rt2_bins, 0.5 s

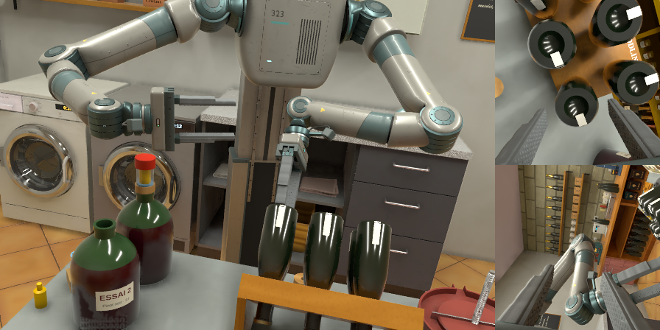R 482 -219 474, 0 100 4, 0 4 -100, 65. L 471 -65 261, 63 -23 -74, 61 -44 66, 85. Base. Camera 1408 -347 744, -91 18 -37, 15 98 9

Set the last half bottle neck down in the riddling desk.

0 128 128 128 128 128 128 125 100 138 161 128 128 128 87 128 128 128
